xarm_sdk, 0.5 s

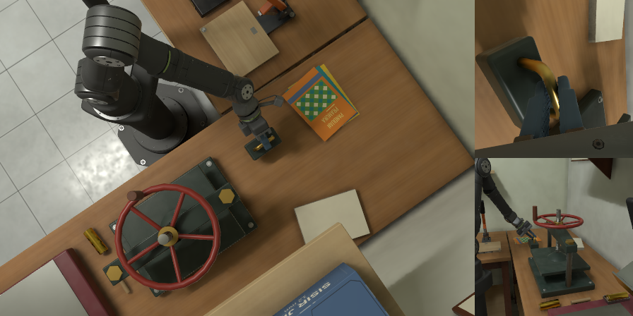R 100 514 76, 50 49 -71, 51 50 70, 12. Camera 253 457 1328, -7 -2 -100, -18 98 0
arm.set_servo_cartesian([100.1, 513.7, 76.3, 135.6, 0.0, 134.1])
arm.set_gripper_position(91)

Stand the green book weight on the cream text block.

arm.set_servo_cartesian([160.9, 594.3, 96.4, 135.1, -0.1, 129.1])
arm.set_gripper_position(0)
